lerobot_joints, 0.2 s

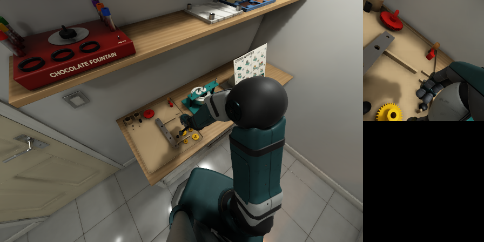R joints -47 29 130 -16 0, 374 355 81, 1 0 -100, 68 73 0, 35, tips 15 22 124, 23 72 125, 6 72 125. Torso joints 704. Base. Head 26 58. Camera 2 203 782, 48 23 -85, 43 -90 0
{"j1.pos": -46.7, "j2.pos": 29.1, "j3.pos": 130.0, "j4.pos": -16.3, "j5.pos": -0.3, "grip.pos": 36, "thumb_x.pos": 15.1, "thumb_y.pos": 21.6, "thumb_z.pos": 124.4, "index_x.pos": 23.4, "index_y.pos": 71.6, "index_z.pos": 125.2, "middle_x.pos": 6.2, "middle_y.pos": 71.7, "middle_z.pos": 125.1, "t1.pos": 704.4, "forward.pos": 0.0, "left.pos": 0.0, "turn_left.pos": 0.0, "pan.pos": 25.5, "tilt.pos": 58.0}

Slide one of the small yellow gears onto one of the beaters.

{"j1.pos": -48.2, "j2.pos": 29.4, "j3.pos": 131.5, "j4.pos": -18.1, "j5.pos": -0.3, "grip.pos": 36, "thumb_x.pos": 15.2, "thumb_y.pos": 21.2, "thumb_z.pos": 124.2, "index_x.pos": 23.4, "index_y.pos": 71.8, "index_z.pos": 125.2, "middle_x.pos": 6.2, "middle_y.pos": 72.0, "middle_z.pos": 125.0, "t1.pos": 704.4, "forward.pos": 0.0, "left.pos": 0.0, "turn_left.pos": 0.0, "pan.pos": 25.4, "tilt.pos": 57.9}
